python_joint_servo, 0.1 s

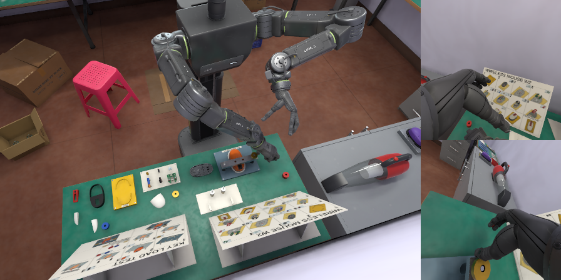R joints 102 4 -138 95 40 -18 83, 483 72 81, 0 0 -100, 59 81 0, 53, tips 18 8 105, 20 73 105, 5 74 105, -8 34 56, -18 33 50. L joints 115 40 -105 133 43 -73 154, 502 38 371, 42 -62 -66, -85 -53 -4, 81, tips 13 10 103, 18 -89 104, 3 -89 105, -11 -90 102, -24 -88 86. Torso joints 787. Base. Camera 823 -335 1028, -46 19 -87, 37 93 0
right.servo_j([1.778, 0.065, -2.408, 1.665, 0.703, -0.321, 1.443])
right.gripper.move(0.053)
right.move_thumb(0.018, 0.008, 0.105)
right.move_index(0.020, 0.073, 0.105)
right.move_middle(0.005, 0.074, 0.105)
right.move_ring(-0.008, 0.034, 0.056)
right.move_little(-0.018, 0.033, 0.050)
left.servo_j([2.004, 0.700, -1.839, 2.316, 0.746, -1.271, 2.683])
left.gripper.move(0.081)
left.move_thumb(0.013, 0.010, 0.103)
left.move_index(0.018, -0.089, 0.104)
left.move_middle(0.003, -0.089, 0.105)
left.move_ring(-0.011, -0.090, 0.102)
left.move_little(-0.024, -0.088, 0.086)
torso.move(0.787)
base.move(0.000, 0.000, 0.000)

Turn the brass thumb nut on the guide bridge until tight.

right.servo_j([1.774, 0.093, -2.415, 1.644, 0.722, -0.285, 1.389])
right.gripper.move(0.050)
right.move_thumb(0.010, 0.011, 0.104)
left.servo_j([2.005, 0.699, -1.838, 2.316, 0.747, -1.273, 2.683])
